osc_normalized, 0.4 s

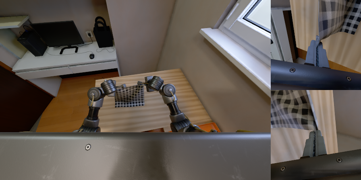R 555 -87 236, 56 18 -81, 79 16 59, 2. L 507 173 237, 50 11 -86, -87 5 -50, 2. Base. Head 0 58. Camera 118 -1 844, 53 0 -85, 0 -100 0

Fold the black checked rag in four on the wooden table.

[0.190, 0.040, -0.187, -0.054, 0.118, -0.005, 0.93, 0.189, 0.040, -0.187, -0.084, 0.075, 0.092, 0.93, 0.000, 0.000, 0.000, 0.000, 0.000]
